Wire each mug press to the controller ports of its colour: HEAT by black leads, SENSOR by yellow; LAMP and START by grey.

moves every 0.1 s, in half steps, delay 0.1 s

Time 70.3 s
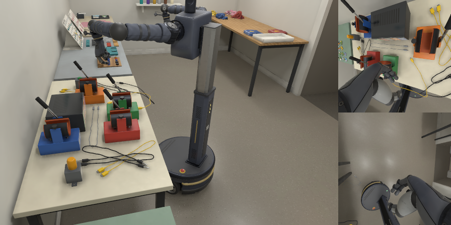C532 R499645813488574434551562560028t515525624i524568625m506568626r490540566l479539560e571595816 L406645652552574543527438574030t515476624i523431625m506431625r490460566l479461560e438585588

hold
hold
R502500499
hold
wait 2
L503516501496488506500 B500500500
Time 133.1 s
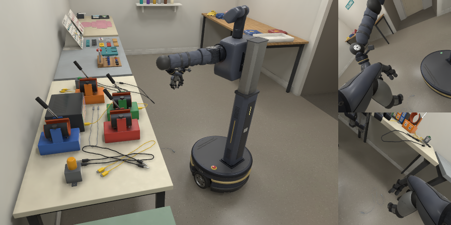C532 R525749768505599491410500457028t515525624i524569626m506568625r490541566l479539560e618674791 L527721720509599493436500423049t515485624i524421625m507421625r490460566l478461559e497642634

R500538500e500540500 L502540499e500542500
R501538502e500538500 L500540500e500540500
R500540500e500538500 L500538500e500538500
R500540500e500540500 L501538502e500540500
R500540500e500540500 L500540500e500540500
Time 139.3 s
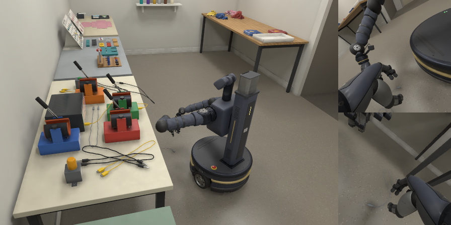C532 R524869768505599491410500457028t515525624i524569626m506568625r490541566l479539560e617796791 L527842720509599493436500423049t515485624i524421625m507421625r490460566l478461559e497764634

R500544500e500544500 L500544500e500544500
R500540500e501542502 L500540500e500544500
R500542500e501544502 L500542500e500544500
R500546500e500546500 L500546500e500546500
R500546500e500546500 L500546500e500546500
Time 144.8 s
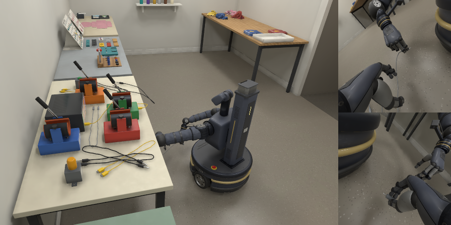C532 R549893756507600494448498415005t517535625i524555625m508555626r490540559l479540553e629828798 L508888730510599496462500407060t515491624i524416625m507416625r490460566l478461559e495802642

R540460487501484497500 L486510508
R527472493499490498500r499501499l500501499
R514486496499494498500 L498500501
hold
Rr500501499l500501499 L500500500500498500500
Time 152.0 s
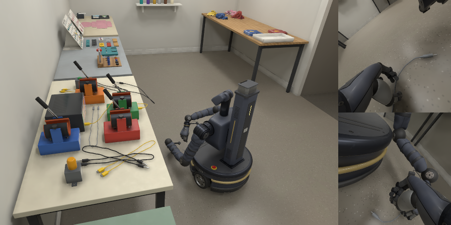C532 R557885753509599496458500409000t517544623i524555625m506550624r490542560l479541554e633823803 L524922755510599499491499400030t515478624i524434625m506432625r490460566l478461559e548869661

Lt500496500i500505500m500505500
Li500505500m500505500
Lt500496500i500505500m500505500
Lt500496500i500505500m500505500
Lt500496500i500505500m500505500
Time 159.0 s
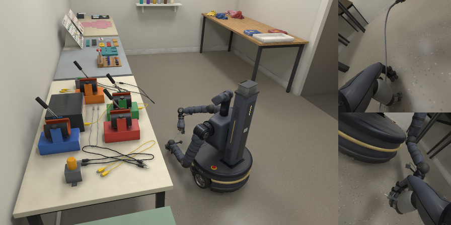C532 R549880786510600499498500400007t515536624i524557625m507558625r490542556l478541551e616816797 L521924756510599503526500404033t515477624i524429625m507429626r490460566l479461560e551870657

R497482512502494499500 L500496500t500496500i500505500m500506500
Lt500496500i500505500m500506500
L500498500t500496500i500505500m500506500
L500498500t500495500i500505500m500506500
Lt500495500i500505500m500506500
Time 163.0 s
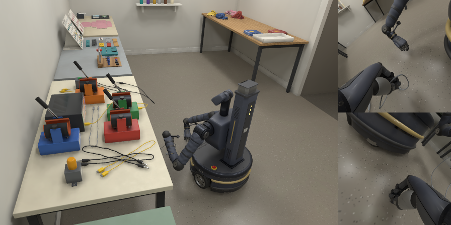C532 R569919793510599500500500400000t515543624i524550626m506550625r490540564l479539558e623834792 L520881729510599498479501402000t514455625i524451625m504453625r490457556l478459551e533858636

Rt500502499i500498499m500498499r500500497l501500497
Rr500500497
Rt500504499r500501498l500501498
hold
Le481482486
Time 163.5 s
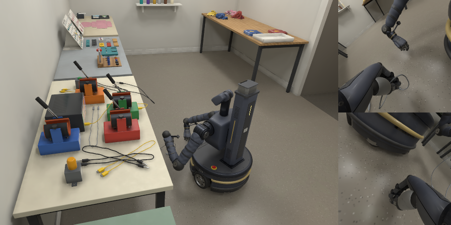C532 R569919793510599500500500400000t515542624i524550625m506550625r490541560l479540555e623834792 L520882729510599498479501402000t514455625i524451625m504453625r490457556l478459551e533858636

Le457458471
L500498500e444444467
Le444440472
Le448438477
Le453438481
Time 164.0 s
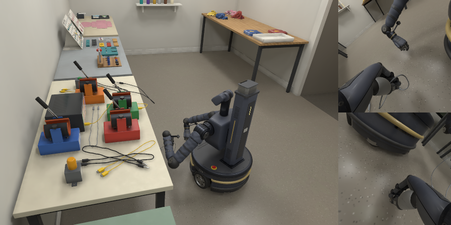C532 R569919793510599500500500400000t515542624i524550625m506550625r490541560l479540554e623834792 L521881729510599498479500402000t514455625i524451625m504453625r490457556l478459551e522847631

Le455438487
Le459440492
Rl500500501 Le465444495
L500500500e469448498
Le470450502
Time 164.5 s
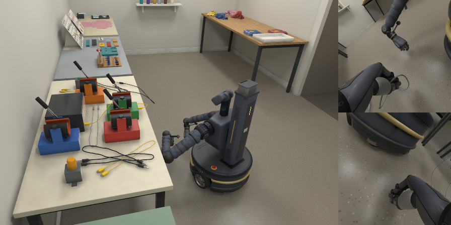C532 R569919793510599500500500400000t515542624i524550625m506550625r490541560l479540555e623833792 L521881729510599498479500402000t515455625i524451625m504453625r490457556l478459551e511831628

Le475454502
Le478458505
Le480460504
Le483464505
Le485468506
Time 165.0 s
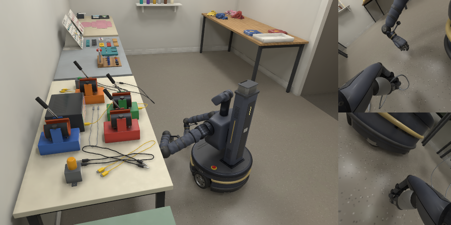C532 R569919793510599500500500400000t515542624i524550625m506550625r490541560l479540555e623834792 L520881729510599498479501402000t515455625i524451625m504453625r490457556l478459551e504819629

Le486468508
R500488500503492501500t500501499i499501500m500501500r500500501 L502484504500502500500
R502470499505482502500t500492500i500508501m501509500r500500502l500500502 L503464507500504500500
R508450503507470506500t500485500i500515500m500516500r499500503l500499504 L508442514500506500500
R518438507510462509500t500484500i500516500m500516500r499501503 L509424520500508500500e489480514
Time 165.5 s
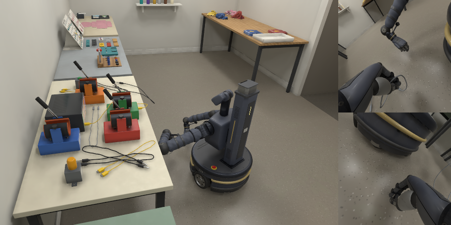C532 R569914793509600504509503400001t515539624i524555626m506555625r490541562l479540556e624832794 L521876730510599498477501403000t515455625i524451625m504453625r490457556l478459551e501812630

R527432512511456510500t500489500m500510500r500500502 L510414522500508500500
R537434515509454511500r500500502 L510412522500508500500
R544438520510454513500 L510414522500508500500
R548444525508454514500r500499501 L510414522500508500500
R548448525506456513500r500499501 L509418520499508498500e485470531
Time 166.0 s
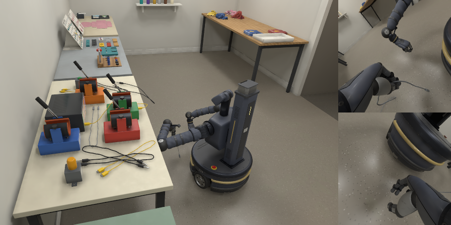C532 R578897798493599515548516414028t515525624i524568626m506568625r490541565l478539559e637820806 L523853736510600498470501405000t515455625i524451625m504453625r490457556l478459551e498808635

R544454522505458511500 L508424518499508498500e483442531
R544454522505460511500 L508426518500508500500e485436526
R548452525504458514500 L509420520500508500500e489448529
R551450528502456514500 L510416522500508500500e490452537
R552450530500454515500 L510414522500508500500e491458539
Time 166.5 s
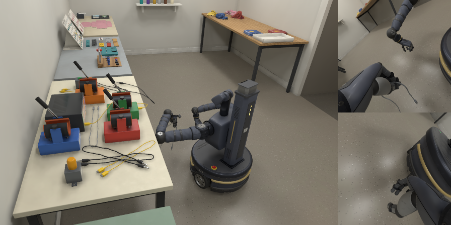C532 R590884804475596513575528440028t515525624i524569626m506568625r490540566l478539559e653810812 L526832741510599497463501407000t515455625i524451625m504453625r490457556l478459551e494796643

R552448530500454515500 L510414522500508500500e495466539
R552446530498454516500 L510414522500508500500
R552450530497454514500 L508414523500508500500
R550448531496454515500 L510412522500508500500
R550450531493454514500 L510414522498508501500
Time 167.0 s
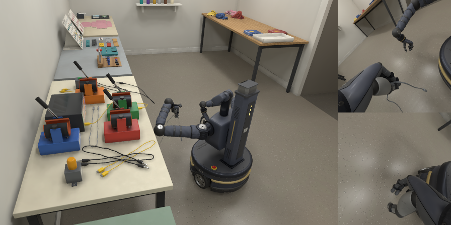C532 R603870812458591497588540476028t515525624i524569626m506568625r490540566l478539559e674802814 L528809747510599496456501410000t514455625i524451625m504453625r490457556l478459551e493786654

R549448533493452514500 L510414522498508501500
R549448533493452514500 L510414522500508500500
R548448531490454513500 L509414520500508500500
R548450531490454511500 L509414520500508500500
R548450531490452511500 L510414522500508500500
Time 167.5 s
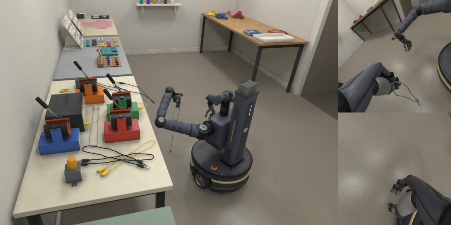C532 R617855819454584471585551510028t515525624i524569626m506568625r490540566l478539559e692795809 L531785753509599495449500414000t514455625i524451625m504453625r490457556l478459551e494776667

R547450532487454510500 L510416522500508500500
R544452531486456508500 L510416522500508500500
R538456527488460507500 L509424520500508500500
R529468518492468506500 L506442515
R518480512494480502500 L504464509500502500500
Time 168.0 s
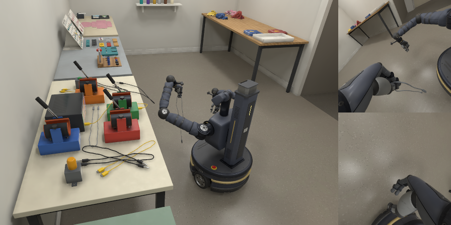C532 R630842827465575444570561537028t515525624i524569626m506568625r490540566l478539559e700792806 L533762759509599494443500418000t514455625i524451625m504453625r490457556l478459551e501762682

R507490506 L502484504
R501498502500498500500
hold
hold
hold
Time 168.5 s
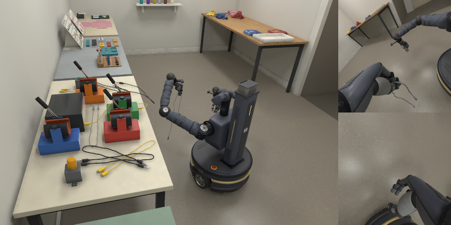C532 R630841827467574442568562539028t515525624i524569626m506568625r490540566l478539559e700792806 L534760759509599494443500418000t514455625i524451625m504453625r490457556l478459551e502761683

hold
hold
hold
hold
hold
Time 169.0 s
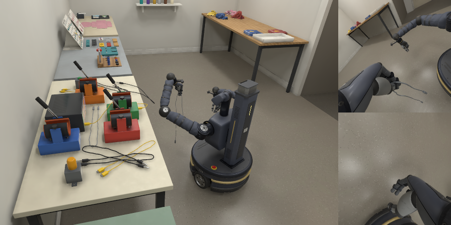C532 R630841827467574442568562539028t515525624i524569626m506568625r490540566l478539559e700792806 L534761759509599494443500418000t514455625i524451625m504453625r490457556l478459551e502761683

hold
hold
L500498500
hold
hold
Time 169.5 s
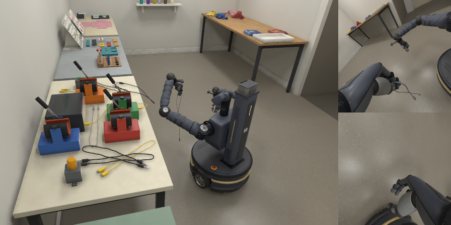C532 R630841827467574442568562539028t515525624i524569626m506568625r490540566l478539559e700792806 L534760759509599494443500418000t514455625i524451625m504453625r490457556l478459551e502761683

hold
hold
hold
hold
hold
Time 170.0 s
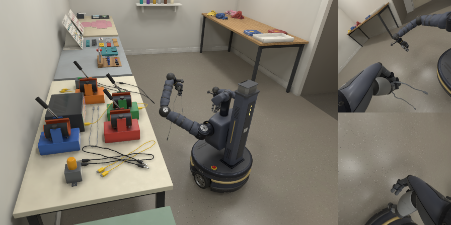C532 R630841827467574442568562539028t515525624i524569626m506568625r490540566l478539559e700792806 L534760759509599494443500418000t514455625i524451625m504453625r490457556l478459551e502761683

hold
hold
hold
hold
hold
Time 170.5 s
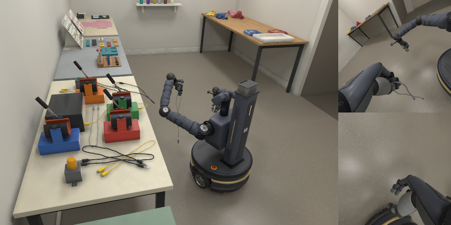C532 R630841827467574442568562539028t515525624i524569626m506568625r490540566l478539559e700792806 L534760759509599494443500418000t514455625i524451625m504453625r490457556l478459551e502761683

hold
hold
hold
hold
hold
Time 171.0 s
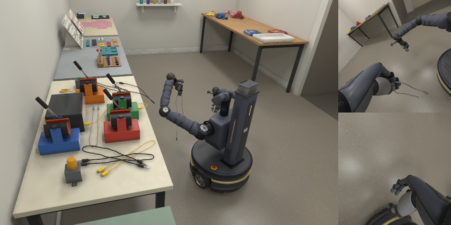C532 R630841827467574442568562539028t515525624i524569626m506568625r490540566l478539559e700792806 L534760759509599494443500418000t514455625i524451625m504453625r490457556l478459551e502761683

hold
hold
hold
hold
hold
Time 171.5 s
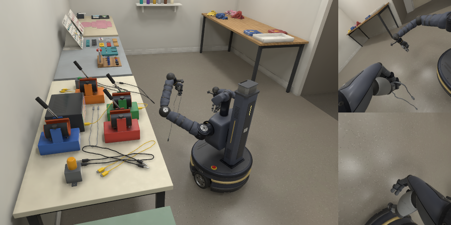C532 R630841827467574442568562539028t515525624i524569626m506568625r490540566l478539559e700792806 L534760759509599494443500418000t514455625i524451625m504453625r490457556l478459551e502761683

R500496500e501492502 L500496500
R500490500e500484500 L500490500e501486497
R500482500e500480500 L500484500e501480497
R502478499e500476500 L499478498e499476498
R502472499e500470500 L500472500e500470500
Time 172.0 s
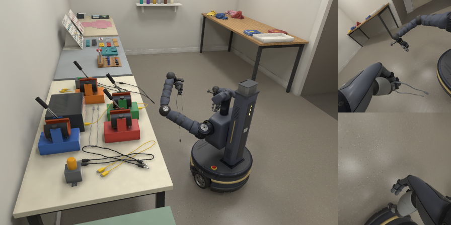C532 R630838827467574442568562539028t515525624i524569626m506568625r490540566l478539559e700789806 L534758759509599494443500418000t514455625i524451625m504453625r490457556l478459551e502758683

R500464500e500466500 L500464500e500464500
R500458500e498462501 L500458500e501460502
R499454498e498458501 L500452500e501456502
R499448498e498454501 L500448500e503452503
R500452500e498456501 L500452500e503454501
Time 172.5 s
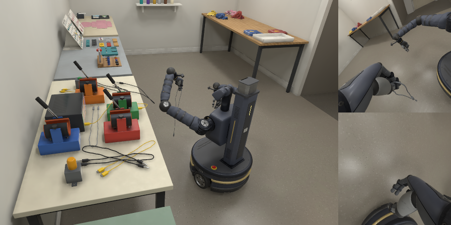C532 R631827827467574442569561539028t515525624i524569626m506568625r490540566l478539559e700779806 L534747760509599494443500418000t514455625i524451625m504453625r490457556l478459551e502748683

R500458500e500460500 L499458498e500460500
R500460500e500460500 L500460500e500460500
R500458500e500460500 L500458500e500458500
R500458500e500458500 L500458500e500458500
R500462500e500460500 L500462500e500460500
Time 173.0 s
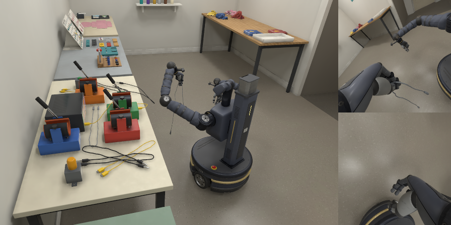C532 R631815827467574442568562539028t515525624i524569626m506568625r490540566l478539559e700768806 L534735759509599494443500418000t514455625i524451625m504453625r490457556l478459551e502736683

R500464500e500462500 L500464500e500462500
R500464500e500462500 L500462500e500462500
R500458500e500462500 L499458498e500460500
R500458500e500460500 L499458498e500460500
R500460500e500460500 L502460499e500460500
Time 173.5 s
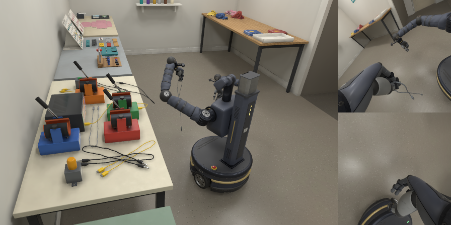C532 R631803827467574442568561539028t515525624i524569626m506568625r490540566l478539559e700755806 L533723759509599494443500418000t514455625i524451625m504453625r490457556l478459551e502724683

R500462500e500460500 L500462500e500462500
R500462500e500462500 L500462500e500462500
R500464500e500464500 L500464500e500464500
R500462500e500464500 L500462500e500464500
R500462500e500462500 L500462500e500462500
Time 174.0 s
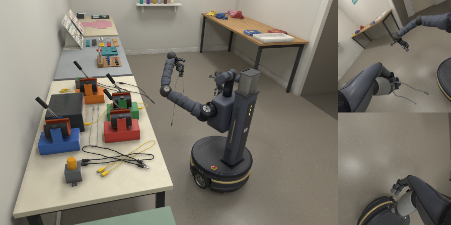C532 R631794827467574442568562539028t515525624i524569626m506568625r490540566l478539559e700747806 L534714759509599494443500418000t514455625i524451625m504453625r490457556l478459551e502715683

R500460500e500460500 L500460500e500460500
R500460500e500460500 L500460500e500460500
R500460500e500460500 L500460500e500460500
R500460500e500462500 L502460499e500460500
R500460500e500462500 L502460499e500460500
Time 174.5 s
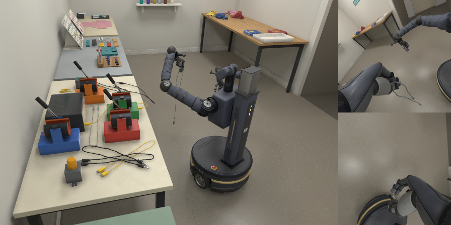C532 R631783827467574442568562539028t515525624i524569626m506568625r490540566l478539559e700736806 L534703760509599494443500418000t514455625i524451625m504453625r490457556l478459551e502705683

R500462500e500460500 L500460500e500460500
R499462498e500460500 L499462498e500462500
R499462498e500462500 L499462498e500464500
R500464500e500464500 L500466500e498464501
R500458500e500460500 L500460500e500458500
